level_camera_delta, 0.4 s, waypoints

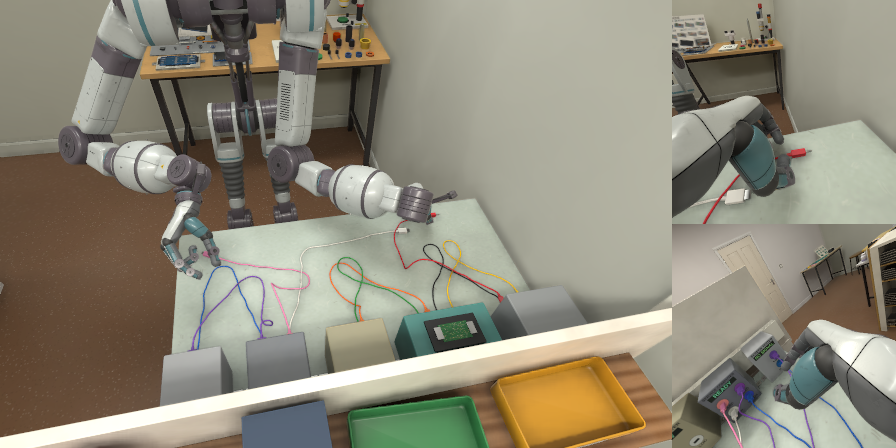R -281 783 524, 64 47 -60, -69 0 -73, 16, tips 21 33 153, 23 83 155, 9 55 93. L 321 915 837, 44 89 12, 26 0 -96, 10, tips 24 -37 134, 26 -80 135, 9 -54 93. Base. Camera 943, 3 76 65, 100 -4 0

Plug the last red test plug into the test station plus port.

R500500500t500500500i499500500m500500500 L520515507500501500501t500500500m500500500 B500500500
